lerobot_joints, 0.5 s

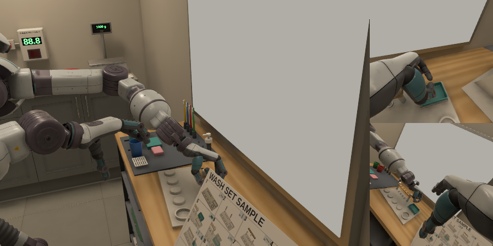R joints 117 102 -83 132 99 -30 -4, 568 -373 349, 39 25 -88, 75 46 47, 119, tips 21 -14 152, 30 130 154, 6 130 155. L joints 112 17 -104 84 45 -40 105, 853 -198 102, 3 -53 -85, -100 -3 -1, 0, tips 24 -44 135, 27 -71 138, 9 -54 87. Torso joints 436. Base. Camera 613 -1239 762, 14 92 -36, 98 -17 -5
{"right_j1.pos": 116.8, "right_j2.pos": 102.3, "right_j3.pos": -83.0, "right_j4.pos": 131.8, "right_j5.pos": 98.9, "right_j6.pos": -30.1, "right_j7.pos": -4.4, "right_grip.pos": 100, "right_thumb_x.pos": 21.3, "right_thumb_y.pos": -13.6, "right_thumb_z.pos": 151.9, "right_index_x.pos": 29.9, "right_index_y.pos": 129.6, "right_index_z.pos": 153.6, "right_middle_x.pos": 5.8, "right_middle_y.pos": 130.3, "right_middle_z.pos": 154.5, "left_j1.pos": 112.4, "left_j2.pos": 16.6, "left_j3.pos": -103.7, "left_j4.pos": 83.5, "left_j5.pos": 45.4, "left_j6.pos": -40.0, "left_j7.pos": 105.0, "left_grip.pos": 0, "left_thumb_x.pos": 23.7, "left_thumb_y.pos": -43.5, "left_thumb_z.pos": 135.4, "left_index_x.pos": 27.0, "left_index_y.pos": -71.3, "left_index_z.pos": 137.9, "left_middle_x.pos": 8.7, "left_middle_y.pos": -54.0, "left_middle_z.pos": 86.9, "t1.pos": 435.8, "forward.pos": 0.0, "left.pos": 0.0, "turn_left.pos": 0.0}

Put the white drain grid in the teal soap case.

{"right_j1.pos": 116.9, "right_j2.pos": 102.3, "right_j3.pos": -82.9, "right_j4.pos": 131.9, "right_j5.pos": 98.7, "right_j6.pos": -30.1, "right_j7.pos": -4.1, "right_grip.pos": 100, "right_thumb_x.pos": 21.2, "right_thumb_y.pos": -13.5, "right_thumb_z.pos": 151.9, "right_index_x.pos": 30.0, "right_index_y.pos": 129.5, "right_index_z.pos": 153.6, "right_middle_x.pos": 5.7, "right_middle_y.pos": 130.2, "right_middle_z.pos": 154.5, "left_j1.pos": 117.2, "left_j2.pos": 19.3, "left_j3.pos": -103.6, "left_j4.pos": 88.9, "left_j5.pos": 50.0, "left_j6.pos": -44.5, "left_j7.pos": 103.6, "left_grip.pos": 30, "left_thumb_x.pos": 21.2, "left_thumb_y.pos": -19.2, "left_thumb_z.pos": 141.0, "left_index_x.pos": 22.4, "left_index_y.pos": -97.5, "left_index_z.pos": 142.2, "left_middle_x.pos": 8.7, "left_middle_y.pos": -54.4, "left_middle_z.pos": 92.7, "t1.pos": 435.6, "forward.pos": 0.0, "left.pos": 0.0, "turn_left.pos": 0.0}
